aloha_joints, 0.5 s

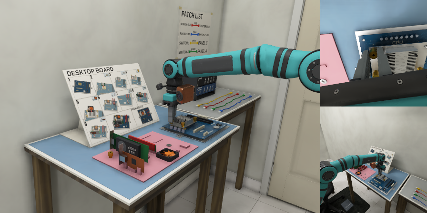R joints 7 27 75 0 78 166, 916 -108 849, 0 0 -100, 11 -99 0, 15. Base. Camera 332 849 1225, 54 -79 -28, -82 -57 6
[0.125, 0.477, 1.303, -0.003, 1.359, 2.906, 0.14, 0.000, 0.000, 0.000]

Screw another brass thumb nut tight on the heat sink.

[0.127, 0.478, 1.302, 0.004, 1.362, 2.414, 0.28, 0.000, 0.000, 0.000]
